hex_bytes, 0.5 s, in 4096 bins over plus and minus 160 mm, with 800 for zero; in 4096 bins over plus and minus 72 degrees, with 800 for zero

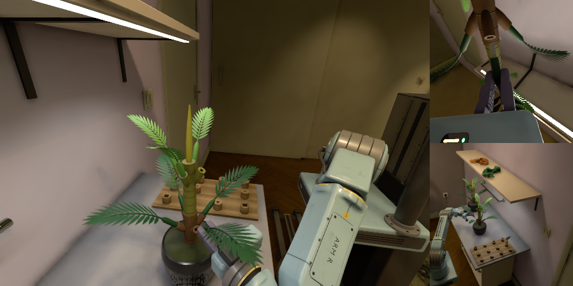R -12 322 306, -63 -10 77, -78 11 -62, 11. Base. Camera 1313, 1 38 92, 100 -3 0

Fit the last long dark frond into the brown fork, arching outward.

8877F08BB800800800FFF800800800
